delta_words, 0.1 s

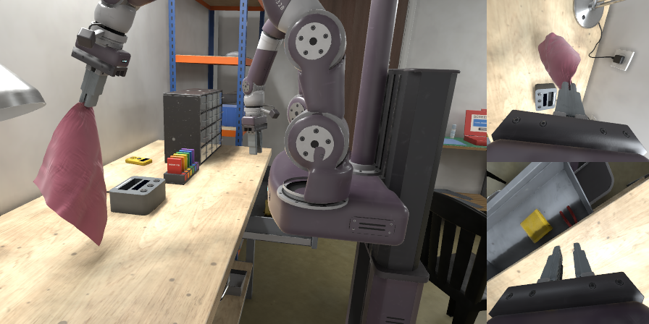R 55 278 1157, 8 100 -5, -53 0 -85, 24. L -322 76 713, -38 92 6, -90 -38 18, 2. Base. Camera 562, 1 27 96, 100 -4 0

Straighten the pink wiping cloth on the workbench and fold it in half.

R right 0 tipaway 0 L left 15 up 29 near 1 tipaway 1 ccw 2 tipleft 2 close 1 B500500500
